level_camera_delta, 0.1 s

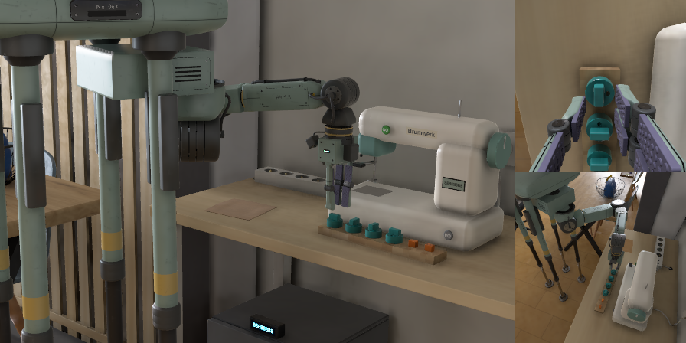R 188 507 1831, 0 100 1, 67 0 74, 30. Base. Camera 589, 0 24 97, 100 -1 0

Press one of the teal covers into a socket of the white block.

R500502500
